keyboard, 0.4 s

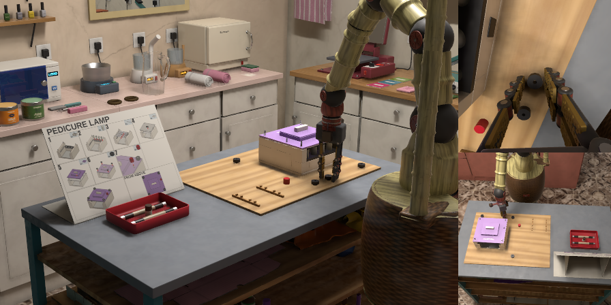R 339 812 2220, 0 100 2, 90 1 -45, 35. Base. Camera 844, 0 31 95, 100 0 0

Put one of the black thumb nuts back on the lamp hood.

> a1 s1 x17
